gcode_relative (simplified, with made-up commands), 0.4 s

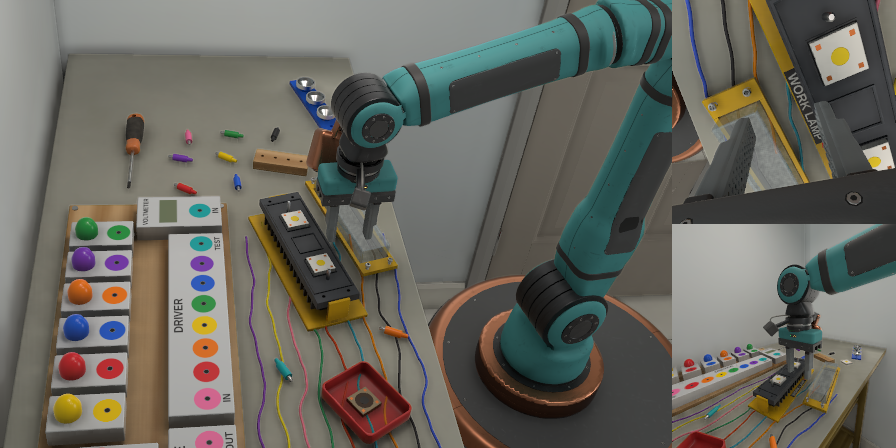R 528 101 85, 0 1 -100, 100 9 0, 48. Camera 772 1084 971, -17 -74 -65, -99 13 10

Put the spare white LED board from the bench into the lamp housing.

G91 G1 X-4.4 Y-94.6 Z-7.2 A-0.1 B0.0 C-9.4 S47.8
